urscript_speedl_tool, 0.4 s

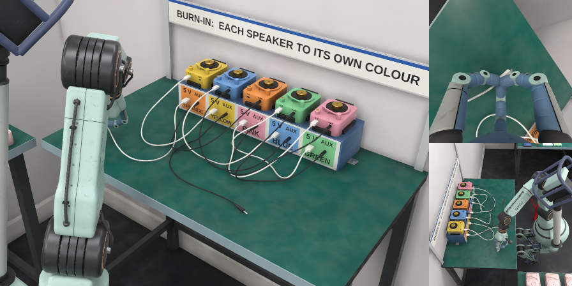R -311 790 1307, -25 90 36, 48 -21 85, 1, tips 0 -9 132, 5 4 130, -8 6 132. Base. Camera 828, 0 54 84, 100 -1 0

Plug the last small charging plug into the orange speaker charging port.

speedl(in_tool([-0.009, -0.002, -0.076, 0.00, 0.00, 0.00]), a=5)
rq_move(255)
set_thumb([0.000, 0.000, 0.000])
set_index([0.000, 0.000, 0.000])
set_middle([0.000, 0.000, 0.000])
set_base([0.000, 0.000, 0.000])
